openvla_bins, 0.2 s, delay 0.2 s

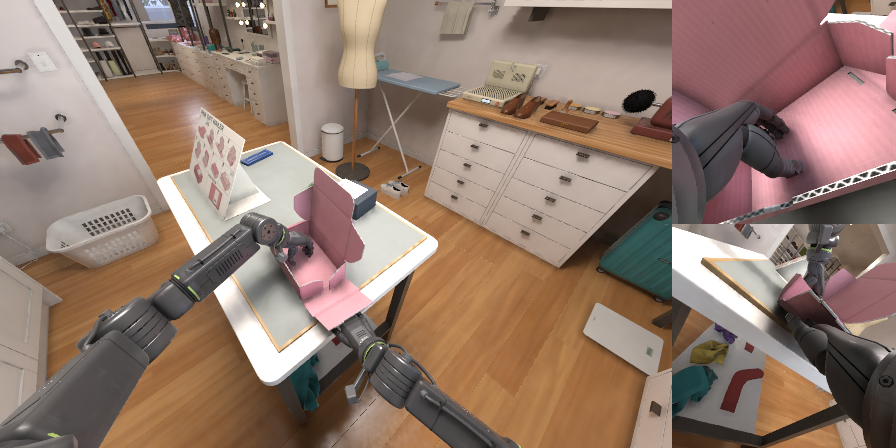R 25 285 610, -14 52 85, -45 -79 41, 24, tips 47 87 62, 23 119 82, 4 128 87, -14 119 85, -33 101 74. L -106 104 741, -1 74 67, -74 45 -51, 42, tips 13 -12 105, 18 -67 106, 4 -66 106, -11 -67 102, -23 -68 92. Base. Head 0 43. Camera 1403, 0 -74 -68

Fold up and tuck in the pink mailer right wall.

124 118 127 128 128 128 70 128 128 128 128 128 128 128 126 130 128 128 128 128 128 128 128 128 128 128 128 128 133 128 128 128 128 128 128 128 128 128 128 128 128 128 128 128 128 128 128 128 128
